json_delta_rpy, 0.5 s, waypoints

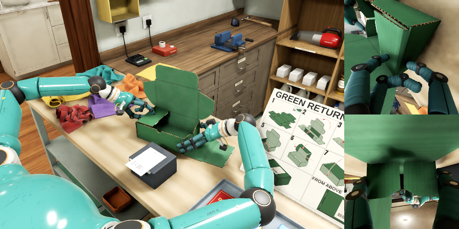R 624 -107 898, -2 85 -53, -100 -3 -1, 126, tips 0 -79 143, 12 78 144, -12 80 143. L 630 100 930, 46 -62 -63, -12 66 -74, 8, tips 0 19 140, 12 -34 148, -12 22 97. Base. Camera -128 -489 1555, 71 44 -55, 51 -86 -2

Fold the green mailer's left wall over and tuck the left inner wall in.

{"right": {"position": {"x": -0.2, "y": 1.5, "z": 0.1}, "rotation": {"roll": 0.0, "pitch": 0.0, "yaw": 0.1}, "thumb": {"thumb_x": 0.0, "thumb_y": 3.2, "thumb_z": 1.5}, "index": {"index_x": 0.0, "index_y": -1.9, "index_z": 1.0}, "middle": {"middle_x": 0.0, "middle_y": -1.6, "middle_z": 0.8}}, "left": {"position": {"x": -6.6, "y": -6.7, "z": -15.4}, "rotation": {"roll": 28.5, "pitch": 10.8, "yaw": 10.3}, "grip": 0.00, "thumb": {"thumb_x": 0.0, "thumb_y": -3.1, "thumb_z": -4.4}, "index": {"index_x": 0.0, "index_y": 11.7, "index_z": -1.3}, "middle": {"middle_x": 0.0, "middle_y": 0.0, "middle_z": 0.8}}}
